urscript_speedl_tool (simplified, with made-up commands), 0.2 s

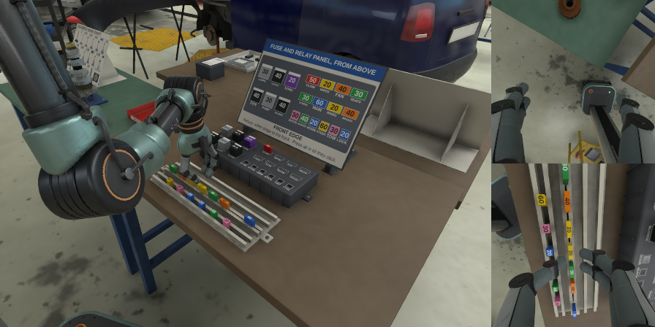R -110 504 642, 7 99 7, 67 -10 73, 19, tips 0 -19 145, 12 17 146, -12 17 147. L -729 358 994, 0 100 0, 96 0 -29, 126, tips 0 75 145, 12 -74 147, -12 -74 147. Base. Camera 1442, 1 59 81, 100 -1 0

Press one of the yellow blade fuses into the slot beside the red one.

right: speedl(in_tool([0.000, -0.011, 0.038, 0.00, 0.00, 0.00]), a=5)
right: rq_move(217)
right: set_thumb([0.000, 0.000, 0.000])
right: set_index([0.000, 0.000, 0.000])
right: set_middle([0.000, 0.000, 0.000])
left: speedl(in_tool([0.003, -0.001, 0.001, 0.00, 0.00, 0.00]), a=5)
left: rq_move(0)
left: set_thumb([0.000, 0.000, 0.000])
left: set_index([0.000, 0.000, 0.000])
left: set_middle([0.000, 0.000, 0.000])
set_base([0.000, 0.000, 0.00])
